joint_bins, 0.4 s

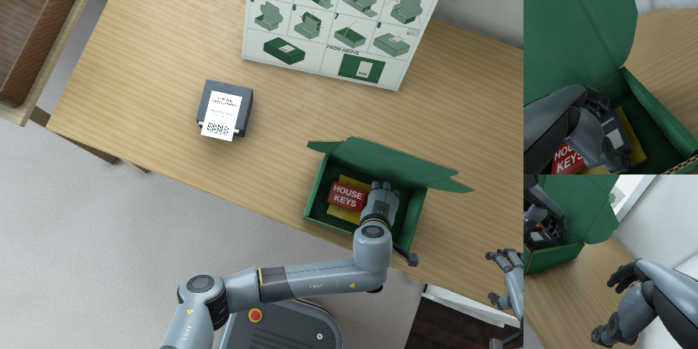R joints -22 61 -4 129 38 -44 21, 471 -332 897, 14 4 -99, 96 25 14, 70, tips 17 4 123, 28 90 124, 6 90 125, -16 90 121. L joints 32 12 -61 85 1 -68 73, 549 -84 804, -1 -12 -99, -100 3 1, 73, tips 16 -3 124, 28 -92 125, 6 -93 125, -16 -91 121. Torso joints 685. Base. Camera 381 167 1888, 15 5 -99, 30 -95 0

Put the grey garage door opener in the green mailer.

128 128 128 128 128 128 128 186 128 128 128 128 128 128 128 128 128 128 128 128 127 127 127 123 126 133 130 154 128 128 128 128 128 128 128 128 128 128 128 128 128 128 128 128
